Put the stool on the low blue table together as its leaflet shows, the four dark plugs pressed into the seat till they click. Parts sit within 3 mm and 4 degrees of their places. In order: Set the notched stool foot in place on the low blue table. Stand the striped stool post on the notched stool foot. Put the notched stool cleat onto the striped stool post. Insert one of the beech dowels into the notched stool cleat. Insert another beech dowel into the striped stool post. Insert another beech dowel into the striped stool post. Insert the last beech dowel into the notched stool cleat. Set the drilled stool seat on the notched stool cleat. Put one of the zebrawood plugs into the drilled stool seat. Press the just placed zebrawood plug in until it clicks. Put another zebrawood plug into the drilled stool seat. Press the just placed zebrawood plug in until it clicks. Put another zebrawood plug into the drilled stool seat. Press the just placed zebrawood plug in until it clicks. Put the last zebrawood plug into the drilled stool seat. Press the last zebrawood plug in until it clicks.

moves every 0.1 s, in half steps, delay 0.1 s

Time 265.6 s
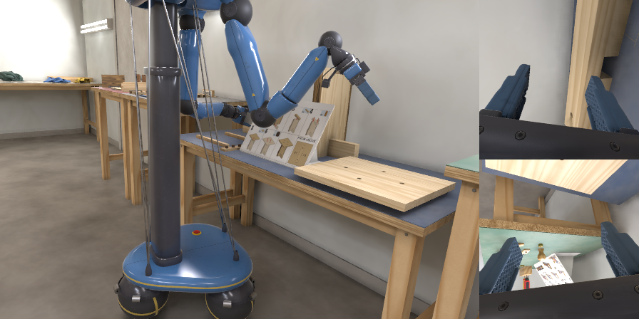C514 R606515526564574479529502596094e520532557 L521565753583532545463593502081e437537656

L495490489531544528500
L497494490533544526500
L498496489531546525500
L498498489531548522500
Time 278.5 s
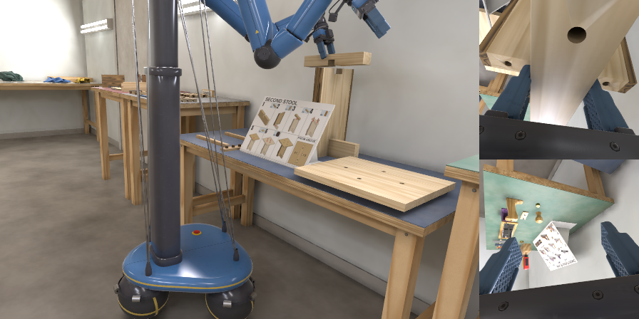C514 R606464526564574479529502596094e520481557 L600479667525590464577504564060e510452675

L497506500
L497504500
L497500500
L500496500
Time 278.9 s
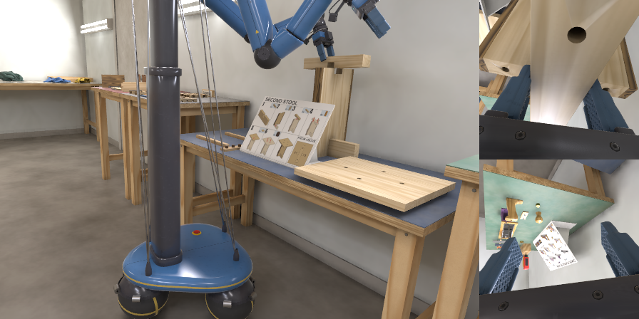C514 R606464526564574479529502596094e520481557 L599482667525590464577504564060e510453675

L502496501
hold
L499498502501500496500
L497500500502500494500
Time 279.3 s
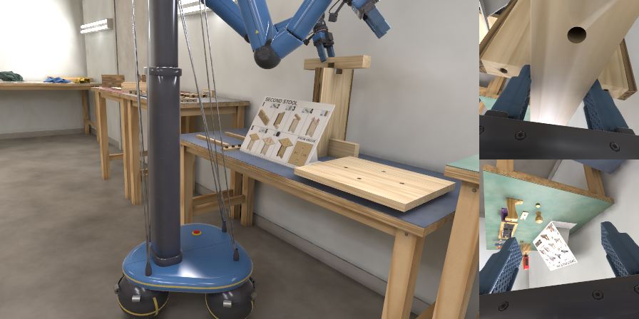C514 R606464526564574479529502596094e520481557 L600482667525590464577504564060e510453675

L497502498502500494500
L498500496502500494500
L498498499
hold
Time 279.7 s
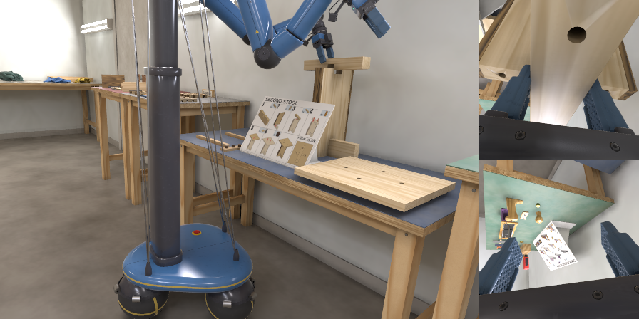C514 R606464526564574479529502596094e520481557 L600483667528590467577500564060e508455674

hold
hold
L500506497
L501518496
